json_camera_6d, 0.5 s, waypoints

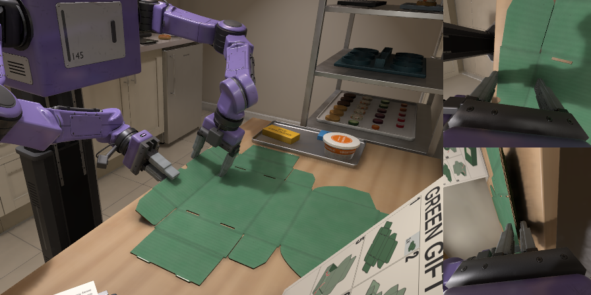R -120 70 803, 77 60 -20, -41 72 57, 17. L -31 37 883, -33 77 54, 81 53 -26, 78. Base. Camera 443, 4 -90 -43
{"right": {"position": [-0.120, 0.070, 0.803], "rotation": [-0.487, 0.352, -0.799, -0.411, 0.715, 0.566], "gripper": 0.017}, "left": {"position": [-0.031, 0.037, 0.883], "rotation": [0.486, -0.356, 0.798, 0.809, 0.530, -0.256], "gripper": 0.078}, "base": [0.000, 0.000, 0.000]}

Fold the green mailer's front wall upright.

{"right": {"position": [-0.114, 0.075, 0.801], "rotation": [-0.485, 0.353, -0.800, -0.411, 0.715, 0.565], "gripper": 0.000}, "left": {"position": [-0.030, 0.044, 0.887], "rotation": [0.486, -0.359, 0.797, 0.800, 0.549, -0.241], "gripper": 0.076}, "base": [0.000, 0.000, 0.000]}
